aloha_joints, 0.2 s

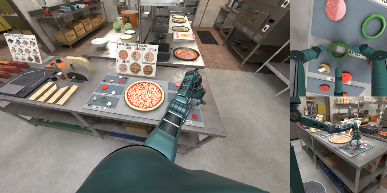R joints 45 60 43 -40 -95 -104, 443 -464 54, 0 0 -100, 61 79 0, 69, tips 0 -43 152, 37 21 152, -37 21 152. Torso joints 626. Base. Head -14 50. Camera 104 -19 656, 62 -16 -77, -25 -97 0
[0.786, 1.050, 0.745, -0.699, -1.661, -1.814, 0.46, 0.000, -0.043, 0.152, 0.037, 0.021, 0.152, -0.037, 0.021, 0.152, 0.626, 0.000, 0.000, 0.000, -0.250, 0.877]

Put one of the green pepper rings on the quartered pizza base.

[0.785, 1.046, 0.735, -0.698, -1.651, -1.805, 0.47, 0.000, -0.042, 0.153, 0.037, 0.022, 0.152, -0.037, 0.022, 0.152, 0.626, 0.000, 0.000, 0.000, -0.250, 0.877]
